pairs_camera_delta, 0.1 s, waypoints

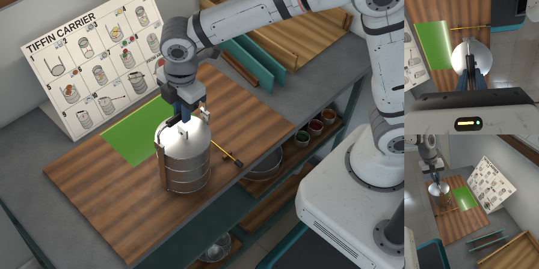R -46 -47 1115, -1 61 79, 69 58 -44, 17. Base. Camera 1105, 0 -62 -79

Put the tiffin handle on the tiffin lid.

position x=+0 y=+5 z=+7 rotation rx=+0.0 ry=+0.0 rz=-0.6 grip=-17 | base forward=+0 left=+0 turn_left=+0.0
